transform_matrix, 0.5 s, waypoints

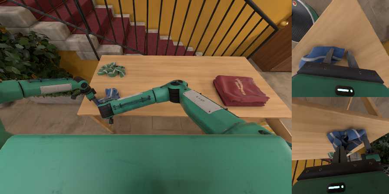R 466 247 921, 62 22 -75, -35 94 -2, 3. L 531 422 837, -5 -4 -100, 78 62 -6, 44. Base. Head 0 57. Camera 125 4 1532, 54 0 -84, 0 -100 0
right matrix: -0.696 -0.354 0.624 0.466 -0.277 0.935 0.221 0.247 -0.662 -0.019 -0.749 0.921; gripper: 0.003
left matrix: -0.619 0.783 -0.051 0.531 0.785 0.618 -0.036 0.422 0.003 -0.062 -0.998 0.837; gripper: 0.044
base: 0.000 0.000 0.000
head: 0.002 1.001

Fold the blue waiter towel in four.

right matrix: -0.696 -0.355 0.624 0.466 -0.278 0.935 0.222 0.248 -0.662 -0.019 -0.749 0.921
left matrix: -0.619 0.783 -0.051 0.529 0.785 0.618 -0.037 0.420 0.002 -0.063 -0.998 0.832; gripper: 0.029
head: 0.002 0.999
